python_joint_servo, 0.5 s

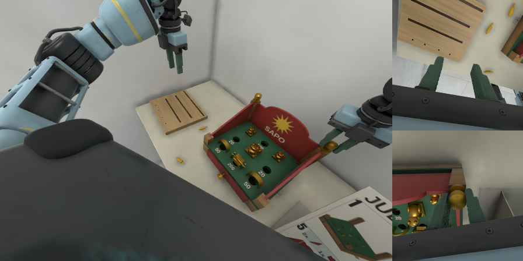R joints 134 37 -117 92 -72 78 66, 538 -227 213, 0 0 -100, -30 -95 0, 26. L joints 114 44 -70 74 -94 111 6, 574 351 304, 0 0 -100, -39 -92 0, 47. Torso joints 448. Base. Camera 156 36 555, 55 29 -78, 47 -88 0
right.servo_j([2.340, 0.654, -2.035, 1.597, -1.259, 1.353, 1.144])
right.gripper.move(0.026)
left.servo_j([1.991, 0.774, -1.228, 1.287, -1.647, 1.934, 0.105])
left.gripper.move(0.047)
torso.move(0.448)
base.move(0.000, 0.000, 0.000)

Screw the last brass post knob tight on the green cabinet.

right.servo_j([2.346, 0.654, -2.033, 1.596, -1.254, 1.360, 1.167])
right.gripper.move(0.047)
